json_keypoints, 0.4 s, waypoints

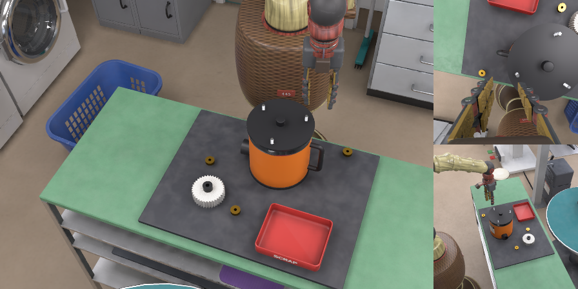R 517 79 1134, 0 1 -100, -3 -100 -1, 44. Base. Camera 1472 -16 2124, -62 -12 -78, -10 99 -7
{"arm": {"points": [517.3, 77.7, 1254.1, 518.4, 111.4, 1134.6, 516.5, 47.4, 1133.7]}, "base": [0.0, 0.0, 0.000]}

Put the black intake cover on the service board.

{"arm": {"points": [539.8, -9.2, 1238.1, 547.9, 22.0, 1118.1, 531.5, -39.9, 1118.0]}}
